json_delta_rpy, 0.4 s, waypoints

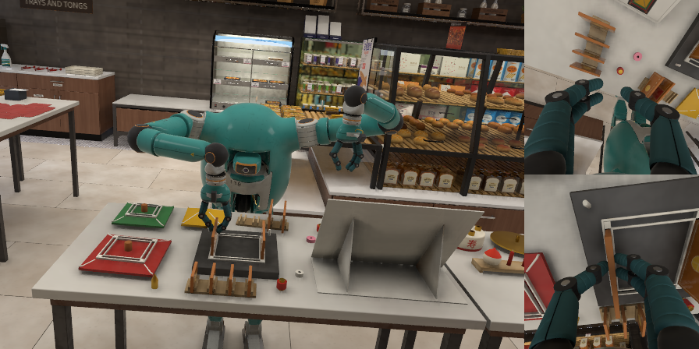R 541 -109 83, 0 4 -100, 11 99 4, 5, tips 0 -11 146, 12 11 147, -12 12 146. L 401 311 263, 0 0 -100, 26 -97 0, 24, tips 0 21 145, 12 -20 147, -12 -20 147. Base. Camera 1758 -86 678, -94 8 -32, 6 99 8

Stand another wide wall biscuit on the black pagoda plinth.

{"right": {"position": {"x": -0.9, "y": 0.5, "z": 24.5}, "rotation": {"roll": 0.0, "pitch": 0.1, "yaw": 0.0}, "grip": 0.18, "thumb": {"thumb_x": 0.0, "thumb_y": -9.2, "thumb_z": 0.0}, "index": {"index_x": 0.0, "index_y": 9.0, "index_z": 0.0}, "middle": {"middle_x": 0.0, "middle_y": 8.0, "middle_z": 0.0}}, "left": {"position": {"x": 0.3, "y": -0.4, "z": -0.4}, "rotation": {"roll": 0.0, "pitch": -0.3, "yaw": 0.0}, "grip": 0.20, "thumb": {"thumb_x": 0.0, "thumb_y": 0.1, "thumb_z": -0.1}, "index": {"index_x": 0.0, "index_y": -0.4, "index_z": 0.1}, "middle": {"middle_x": 0.0, "middle_y": -0.4, "middle_z": 0.1}}}
